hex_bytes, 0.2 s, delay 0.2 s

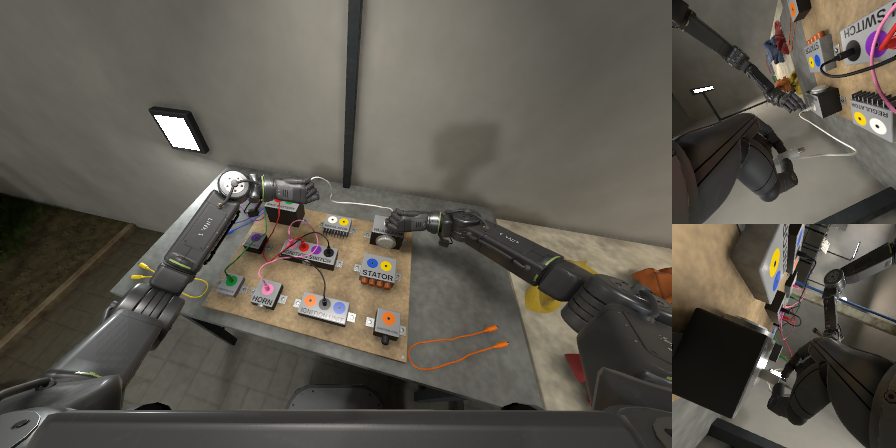R 171 522 464, -45 38 81, -88 -8 -46, 4, tips 17 27 91, 15 51 92, 6 38 52, -8 36 47, -18 36 42. L -65 418 473, 50 39 77, -85 5 52, 1, tips 15 -29 90, 15 -48 91, 5 -37 53, -9 -35 47, -18 -35 43. Base. Head 0 50. Camera 622, 0 77 64, 100 0 0

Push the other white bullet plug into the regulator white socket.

77E6E46D694C869856AD07E77818097EE8807F88008048288017E78228057E68219037AF998825837842FFF800800800800800800800800800800800800800800800800800800800800
